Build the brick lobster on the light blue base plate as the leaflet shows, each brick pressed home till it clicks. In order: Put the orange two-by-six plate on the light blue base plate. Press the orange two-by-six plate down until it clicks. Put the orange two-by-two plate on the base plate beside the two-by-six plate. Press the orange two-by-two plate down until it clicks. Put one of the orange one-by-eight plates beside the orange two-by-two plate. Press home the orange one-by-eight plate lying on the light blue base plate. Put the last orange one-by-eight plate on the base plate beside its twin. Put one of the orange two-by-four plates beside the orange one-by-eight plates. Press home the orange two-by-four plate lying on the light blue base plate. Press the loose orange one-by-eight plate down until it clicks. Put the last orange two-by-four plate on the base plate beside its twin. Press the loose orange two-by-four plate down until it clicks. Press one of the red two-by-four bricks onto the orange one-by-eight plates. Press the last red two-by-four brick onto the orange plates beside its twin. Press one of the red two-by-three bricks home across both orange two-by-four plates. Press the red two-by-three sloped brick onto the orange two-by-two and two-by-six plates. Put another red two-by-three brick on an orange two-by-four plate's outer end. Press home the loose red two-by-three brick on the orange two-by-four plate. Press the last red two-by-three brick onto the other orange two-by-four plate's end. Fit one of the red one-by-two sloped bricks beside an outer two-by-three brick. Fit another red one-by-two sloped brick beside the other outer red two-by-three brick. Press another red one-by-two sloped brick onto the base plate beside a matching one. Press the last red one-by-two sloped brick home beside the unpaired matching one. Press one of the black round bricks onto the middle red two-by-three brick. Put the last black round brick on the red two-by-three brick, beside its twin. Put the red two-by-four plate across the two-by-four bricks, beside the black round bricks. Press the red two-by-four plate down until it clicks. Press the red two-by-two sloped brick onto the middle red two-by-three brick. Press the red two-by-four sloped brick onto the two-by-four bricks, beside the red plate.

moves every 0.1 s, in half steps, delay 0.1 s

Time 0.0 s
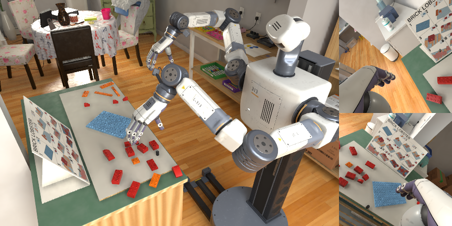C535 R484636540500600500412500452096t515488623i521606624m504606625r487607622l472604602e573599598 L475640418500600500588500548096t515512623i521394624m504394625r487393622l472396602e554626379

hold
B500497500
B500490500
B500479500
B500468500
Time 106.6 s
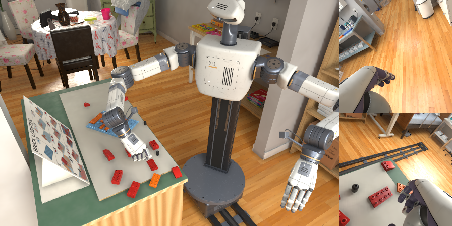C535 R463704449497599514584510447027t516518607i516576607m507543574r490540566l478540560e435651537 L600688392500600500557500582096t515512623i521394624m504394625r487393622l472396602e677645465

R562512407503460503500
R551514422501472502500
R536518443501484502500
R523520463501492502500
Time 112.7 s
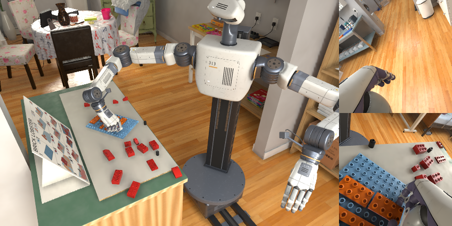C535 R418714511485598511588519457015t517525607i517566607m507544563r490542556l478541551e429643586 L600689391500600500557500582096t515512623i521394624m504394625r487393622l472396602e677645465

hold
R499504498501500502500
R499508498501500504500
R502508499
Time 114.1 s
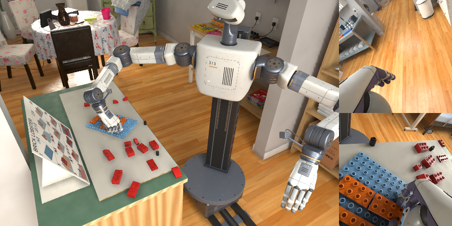C535 R419715511483598512588520457015t516526607i518566608m507545563r490542556l478541551e429643586 L600689392500600500557500582096t515512623i521394624m504394625r487393622l472396602e677645465

R499500502501504498500
R499500502503506495500
R501502502
R501504502499502498500
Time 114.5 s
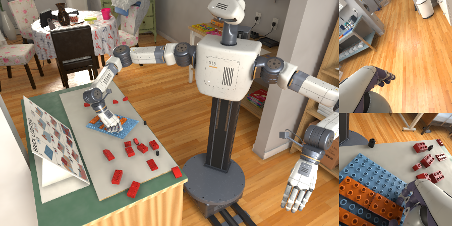C535 R419715512486598513587519455015t516526607i518566608m507545563r490542556l478541551e429643586 L600688392500600500557500582096t515512623i521394624m504394625r487393622l472396602e677645465

hold
hold
hold
R500500500t500503498i500497499
R500498500t499500500i500499500
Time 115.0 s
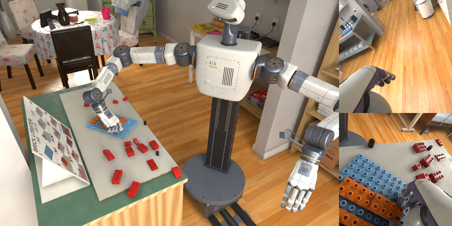C535 R419716512487598513587518454015t516526607i518566608m507545563r490542556l478541551e429643587 L600688392500600500557500582096t515512623i521394624m504394625r487393622l472396602e677645465

Rt500498500i500502500
R500494500t500495501i500504500
R500484500t500495500i500504500
R500476500500504500500t500498500i499504500m500499503r500499502l500499501
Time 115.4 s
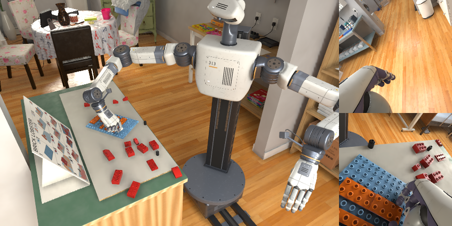C535 R419715512487598513587518455020t515522608i517570608m507545563r490542556l478541551e429643587 L600689392500600500557500582096t515512623i521394624m504394625r487393622l472396602e677645465

R500482500498524499500t501500499m500500506r500499504l500499503
R499492502495546497500t501501499m500500506r500497505l501497504
R498500507493568496500m500500506r500499506l501499505
R501502510490582494500m500499505
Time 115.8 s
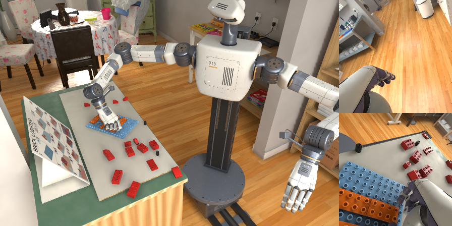C535 R419712512491599514574516435022t516521607i516573608m507545569r490540561l479539555e430641591 L600689391500600500557500582096t515512623i521394624m504394625r487393622l472396602e677645465

R501500510488588495500r500501503l500500503
R501500510487588499500r500500502
R502502508490580501500m500500501r500500502l500500502
R502502508490570501500e517478541
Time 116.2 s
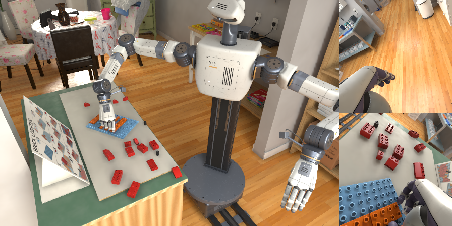C535 R419712514500600509521508403022t516521607i516573608m507544573r490540565l479539558e434634604 L600688392500600500557500582096t515512623i521394624m504394625r487393622l472396602e677645465

R502502508490566503500
R503500505493560504500
R506502507494554502500
R503502503494542502500
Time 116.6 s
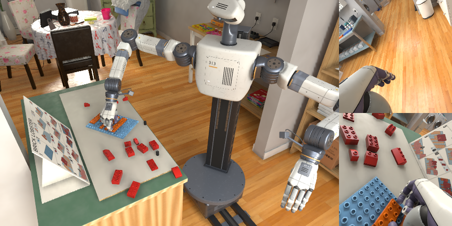C535 R420712515501600503475503403022t516522607i516573608m507544574r490541566l478539559e438629611 L600688392500600500557500582096t515512623i521394624m504394625r487393622l472396602e677645465

R501504502495528503500
R499510502499516502500
R499514502500506500500
R500520500
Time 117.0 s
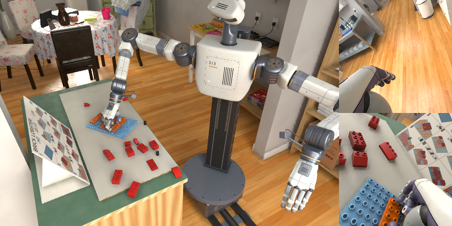C535 R420714516500600500458500409022t516522607i516573608m507544574r490541566l478539559e439629612 L600688392500600500557500582096t515512623i521394624m504394625r487393622l472396602e677645465

R500524500
R501532502
R500538500t501500501i500500501
R500544500
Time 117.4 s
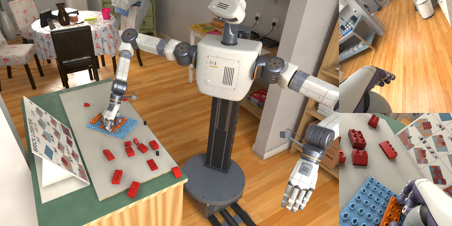C535 R420715516499600499458498409021t516522605i517572607m507544574r490541566l478539559e438629611 L601688392500600500557500582096t515512623i521394624m504394625r487393622l472396602e677645465

R498548501t501500502i500499501
R498550501503500497500t501502501i500496500m500500498r500500498l501500499
R498548499507498494500t502504501i501494499m500500497r500500497l501500497
R496534499503498495500t502504501m500500497r500500497
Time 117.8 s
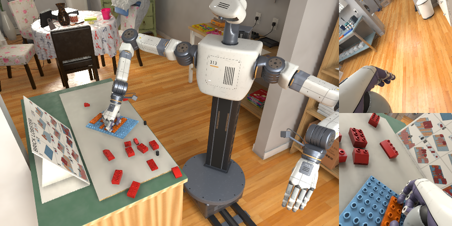C535 R420716516499600500457499410019t515524604i517572606m507544573r490541565l479539559e438630611 L601688392499600500557500582096t515512623i521394624m504394625r487393622l472396602e677645465

R498518501498498499500m500500497r500500497l501500497
R501502502m500500497r500500497
R501490502t501501502i500499501m500500497r500500497l500500498
R500486500t501499502i500501501m500500497r500500497l500500498
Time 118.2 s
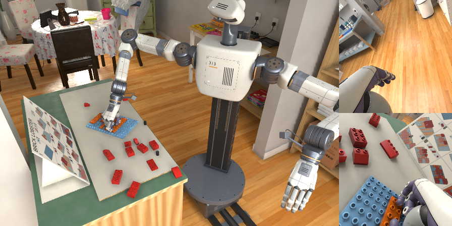C535 R420715516500600500458500409014t517526604i518567605m507544569r490540561l479539555e438629611 L600689392500600500557500582096t515512623i521394624m504394625r487393622l472396602e677645465

Rt500495502i499505502m499500506r500500503l500500502
Rt500496501m499500506
Rm500500506r500500503
Rr500500502l500500502
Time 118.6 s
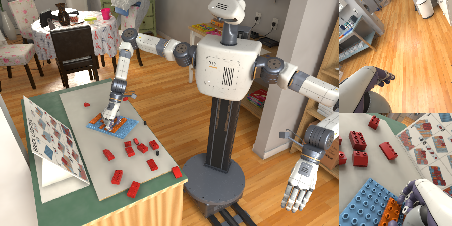C535 R420714516500600500458500409020t517522606i517572607m506544573r490540563l479539557e439629612 L600688392500600500557500582096t515512623i521394624m504394625r487393622l472396602e677645465

Rr500500502
Rl500500502
R499502502r500500502l500500502
hold
hold
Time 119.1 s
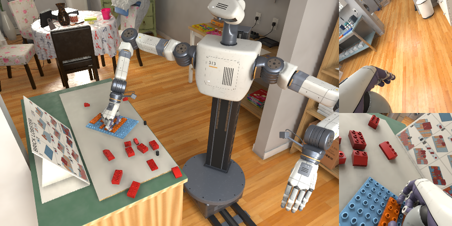C535 R420714516500600500458500409021t517522606i517572608m506544575r490540566l479539559e439628612 L600688392500600500557500582096t515512623i521394624m504394625r487393622l472396602e677645465

hold
R500486500
R500472500
R500462500
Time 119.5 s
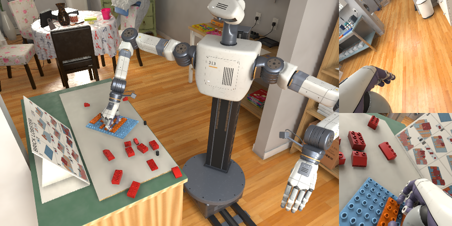C535 R420712516500600500458500409021t517522606i517572608m506544575r490540566l479539560e439628612 L600688391500600500557500582096t515512623i521394624m504394625r487393622l472396602e677645465

R502458499
R502464499
R499476498
R499490498
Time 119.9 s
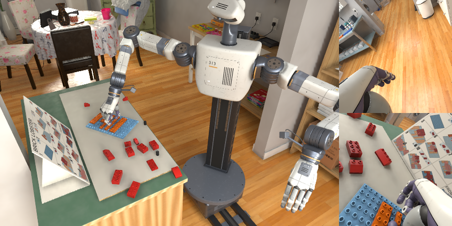C535 R420704516500600500458500409021t517522606i517572608m506544575r490540566l479539560e441626615 L600688392500600500557500582096t515512623i521394624m504394625r487393622l472396602e677645465

hold
R500500500
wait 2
Rt500498504i499503506
Rt501489513i498514514
Rt501478517i498525516
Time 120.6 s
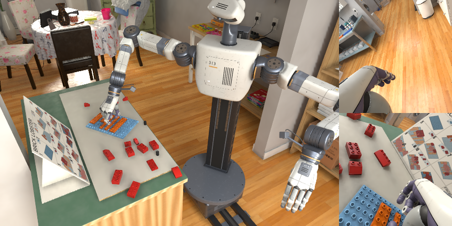C535 R420703516500600500458500409022t517522607i516573610m506544575r490540566l479539560e441626615 L600688392500600500557500582096t515512623i521394624m504394625r487393622l472396602e677645465

Rt500471511i500527508
Rt499478503i501516501
Rt498488499i501506499
Rt498496499
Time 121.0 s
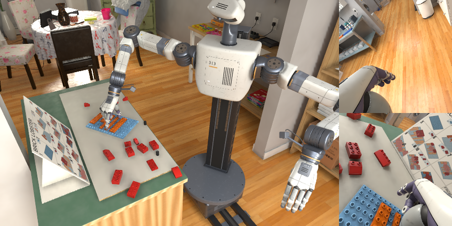C535 R420703516500600500458500409067t517492624i515604624m506544575r490540566l479539560e441626615 L600688392500600500557500582096t515512623i521394624m504394625r487393622l472396602e677645465

hold
Rt499499500
hold
R500500500500502500500t500506501i500497501
R502492485500508500500t500517502i500489502
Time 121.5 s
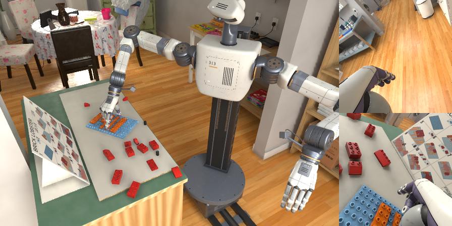C535 R420703516500600500458500409072t515487623i515605624m506544575r490540566l479539560e441626615 L600688392500600500557500582096t515512623i521394624m504394625r487393622l472396602e677645465

R507484465500516500500i500489501
R517482431502532499500t500512500i500488500
R524482398500548500500t500510500i500490500
R527486377500558500500t500512500i500488500
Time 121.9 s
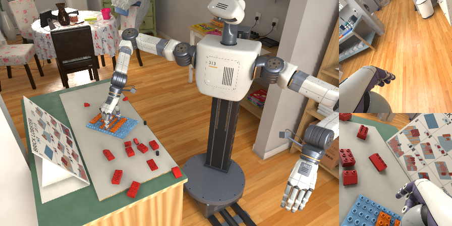C535 R422701509500600500447500415048t515505625i515592625m506544575r490540566l479539560e437630610 L600688392500600500557500582096t515512623i521394624m504394625r487393622l472396602e677645465

R529492368501560502500t500505500i500488500e456574336
R530496366501560502500t500503500i500496500e474568319
R530496366501560502500t500502500i500496500e496558308
R531502369500560500500i500498500
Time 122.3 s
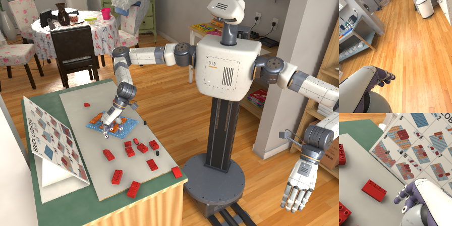C535 R427699482500600499416500445033t515514625i515579626m506544575r490540566l479539560e428645577 L600688392500600500557500582096t515512623i521394624m504394625r487393622l472396602e677645465

R531504369501558502500t500500499
R532510371501554502500t501508499i501490499m500500498r500500498l500500499
R530512374501550502500t500501500i500500499m500500499r499500500l501500500
R526516389500540500500i500502500m500500501e577506363
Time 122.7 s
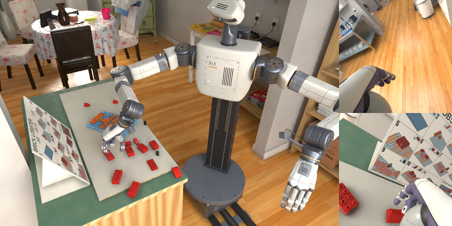C535 R433699454500600499401500484027t515517624i515574625m506544574r490540566l479539560e435654539 L600688391500600500557500582096t515512623i521394624m504394625r487393622l472396602e677645465

R521518409500528500500m500500501r500500501
R513522441501516502500t500499500
R507524465
R502516485498502501500
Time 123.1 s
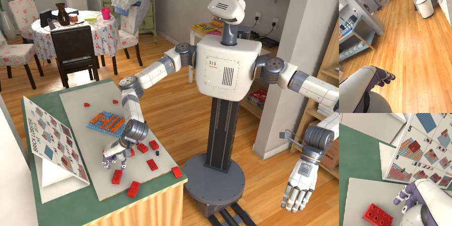C535 R437703435500600500400500507029t515517625i515576625m506544574r490540566l479539560e449655516 L600689391500600500557500582096t515512623i521394624m504394625r487393622l472396602e677645465

hold
R499500498
hold
R500502500
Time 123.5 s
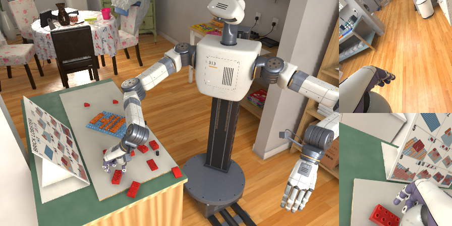C535 R438705433500600499400500508028t515517624i515576625m506544574r490540566l479539560e451656514 L600688392500600500557500582096t515512623i521394624m504394625r487393622l472396602e677645465

R499514502
R498530507502504499500
R498538507
R501536502
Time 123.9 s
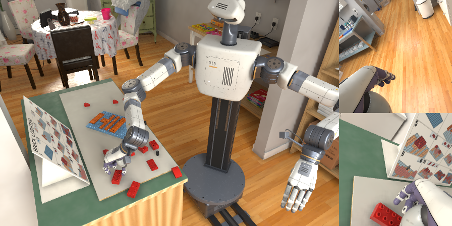C535 R437709433500600500400500510028t515517624i515576625m506544574r490540566l479539560e452657514 L600688392500600500557500582096t515512623i521394624m504394625r487393622l472396602e677645465

R500522500
hold
hold
Rt500504500i500497500
Rt500506500i500495500
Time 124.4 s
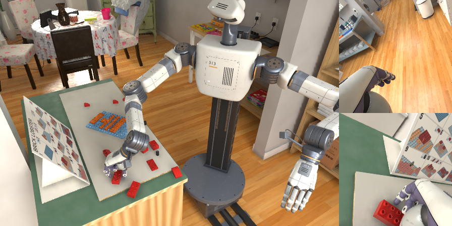C535 R437713433500600500400500510028t515517624i515576625m506544574r490540566l479539560e453659514 L600688392500600500557500582096t515512623i521394624m504394625r487393622l472396602e677645465

hold
Rt500505500i500495500
Rt500504500i500495500
Rt500504500i500495500
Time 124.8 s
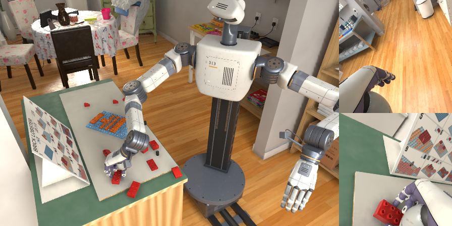C535 R437713433500600500400500510020t515522625i515571625m506544574r490540566l479539560e453659514 L600689392500600500557500582096t515512623i521394624m504394625r487393622l472396602e677645465

Rt500505500i500495500
Rt500505499i500495499
Rt501512497i501489497m500500497r500500497l500500498
Rt501518494i502482494l500500497
Rt501518495m500500497r500500497
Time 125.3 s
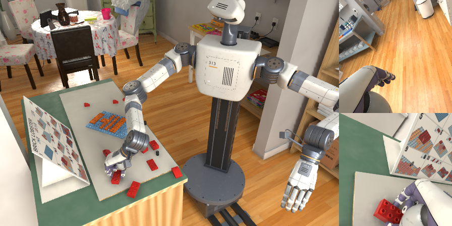C535 R437713434500600500400500510015t515525625i515568625m506544573r490540565l479539559e452659514 L600688392500600500557500582096t515512623i521394624m504394625r487393622l472396602e677645465

R500486500t501519494i503481494m500500497r500500497l501500497
R500470500m500500497r500500497
R500462500m500500497r500500497l501500498
R500466500m500500497r500500497l500500498
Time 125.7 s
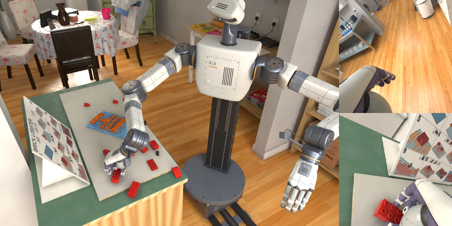C535 R437710434500600500400500510014t515526624i515567625m507544569r490540561l479539555e452658514 L600689391500600500557500582096t515512623i521394624m504394625r487393622l472396602e677645465

R500480500
Rt502519495m500500497r500501498l500501498
hold
hold
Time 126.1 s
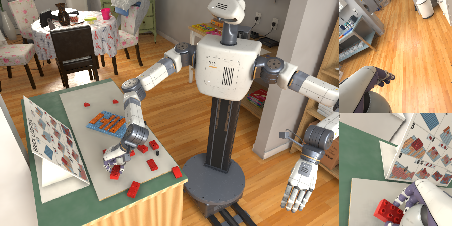C535 R437706434500600500400500510014t515526624i515567625m507544565r491540558l479540553e451657514 L600689392500600500557500582096t515512623i521394624m504394625r487393622l472396602e677645465

R498488515500494500500m500501498r499501499l500501499e480490518
R491478536500486500500
R479474568500474500500
R472478597500462500500r500501499l500501499
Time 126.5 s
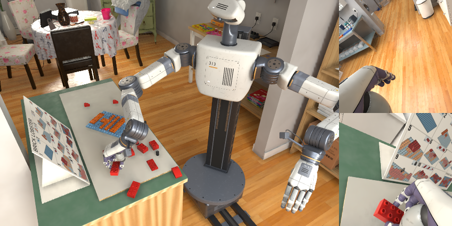C535 R436703438500600500400500502015t515526624i515567625m507545563r490541557l479541552e447655518 L600689391500600500557500582096t515512623i521394624m504394625r487393622l472396602e677645465

R467484615500454500500
R466490621500452500500e434478654
R467492623500452500500e449468663
R467494623499452498500e466462667
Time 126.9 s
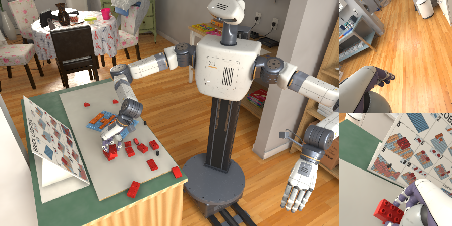C535 R430699463499600500405499469015t515526624i515567625m507545563r490542556l478542551e432653547 L600688392500600500557500582096t515512623i521394624m504394625r487393622l472396602e677645465

R466496619501452498500e484454664
R466500621502454499500
R467502623500454500500
R467504623499454498500
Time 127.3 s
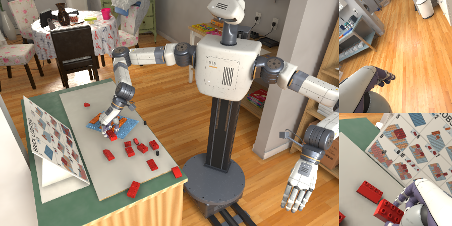C535 R423699489499600500421499439015t515526624i515567625m507545563r490542556l478542551e428643582 L600688391500600500557500582096t515512623i521394624m504394625r487393622l472396602e677645465

R466506621499456498500
R466508619499458498500
R467512615499462498500
R467514608500468500500
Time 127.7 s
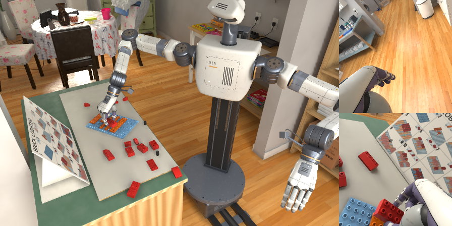C535 R416700515500600500445500417015t515526624i515567625m507545563r490542556l478542551e438629611 L600688392500600500557500582096t515512623i521394624m504394625r487393622l472396602e677645465

R472518590498476501500e542460549
R479522568498484501500
R486526541
R493526520502498499500
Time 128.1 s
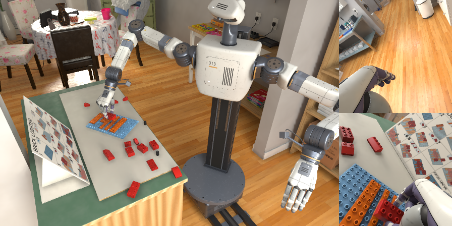C535 R411704532499600499458498409015t515526624i515567625m507545563r490542556l478542551e447619623 L600688392500600500557500582096t515512623i521394624m504394625r487393622l472396602e677645465

R498516507
hold
R500500500
hold
hold
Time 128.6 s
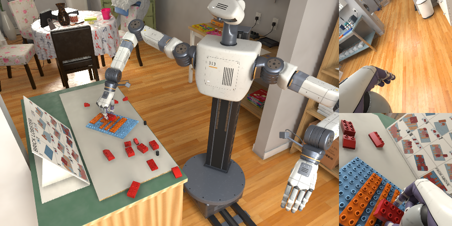C535 R411707534500600499458499409015t515526624i515567625m507545563r490542556l478542551e448619623 L600688392500600500557500582096t515512623i521394624m504394625r487393622l472396602e677645465

hold
hold
R501500498
hold
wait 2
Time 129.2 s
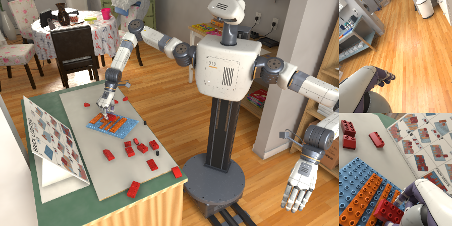C535 R411707533500600499458499409015t515526624i515567625m507545563r490542556l478542551e447619623 L600688392500600500557500582096t515512623i521394624m504394625r487393622l472396602e677645465

R501502502498500501500
R502502501
R502502501498500501500
R502504499
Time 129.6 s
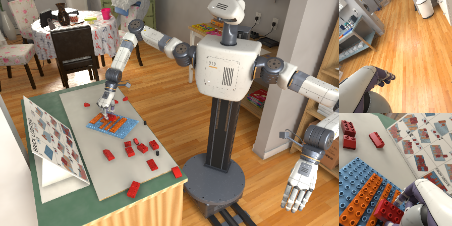C535 R411708534499600498458498409015t515526624i515567625m507545563r490542556l478542551e448619623 L600688392500600500557500582096t515512623i521394624m504394625r487393622l472396602e677645465

R500504500
R500506500
R500506500
R500506500
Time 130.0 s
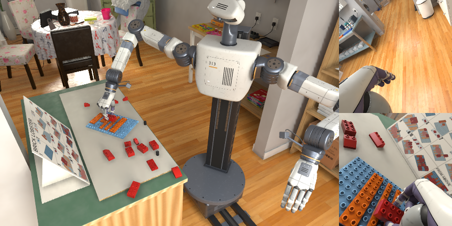C535 R411709534499600498458498409015t515526624i515567625m507545563r490542556l478542551e447619622 L600689392500600500557500582096t515512623i521394624m504394625r487393622l472396602e677645465

hold
hold
hold
R500508500t502525492i504476491r500501500
R500514500t502527491i504474490
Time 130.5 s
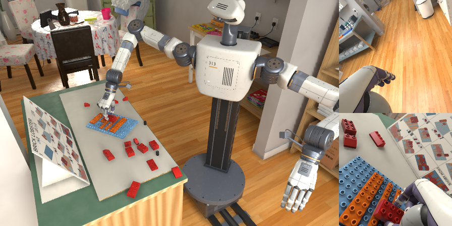C535 R411709534499600498458498409015t515526624i515567625m507545563r490542556l478542551e447619622 L600688392500600500557500582096t515512623i521394624m504394625r487393622l472396602e677645465

R500520500
R500526500
R500528500
R498534501
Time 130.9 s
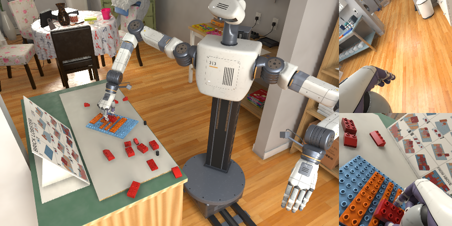C535 R411710534499600497458497409015t514526624i515566625m507545563r490543556l478542551e447620622 L600688392500600500557500582096t515512623i521394624m504394625r487393622l472396602e677645465

R498536501503500497500
R498534501505498497500
hold
R498534501
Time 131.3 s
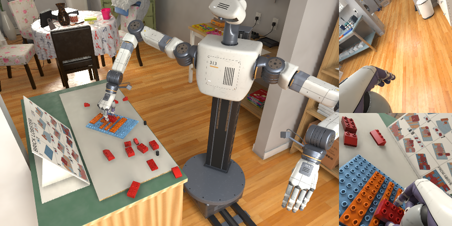C535 R412710533499600499458499409015t514526624i515566625m507545563r490543556l478542551e446620621 L601689392500600500557500582096t515512623i521394624m504394625r487393622l472396602e677645465

hold
hold
R498518501t502521494i503481494
R498502501t501507499i501493499
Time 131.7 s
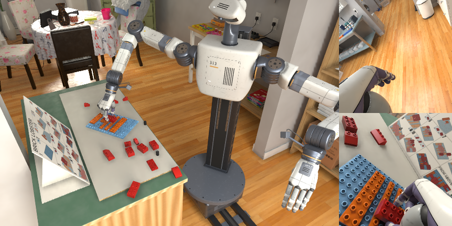C535 R411710533499600500458500409015t514526624i515566625m507545563r490543556l478542551e446620621 L601689392500600500557500582096t515512623i521394624m504394625r487393622l472396602e677645465

R498498499499500498500t500499500i500501500
R499496498t500497500i500503500
R500480500t499496500i500505500
R502462493t500484500i500518500m500499505r500499502l501498502
